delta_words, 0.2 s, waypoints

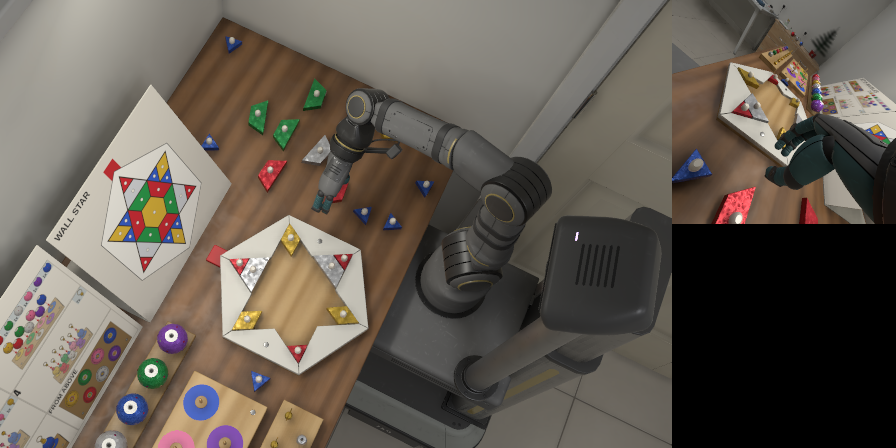R 136 1385 582, -2 100 -5, -55 -5 -83, 24, tips 12 21 104, 20 58 105, 6 58 105. Base. Camera 1461, 10 93 36, 99 -11 0

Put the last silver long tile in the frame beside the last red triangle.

R left 7 down 10 away 72 tipaway 2 cw 7 tipright 1 close 1t500500500i500500500m500500500
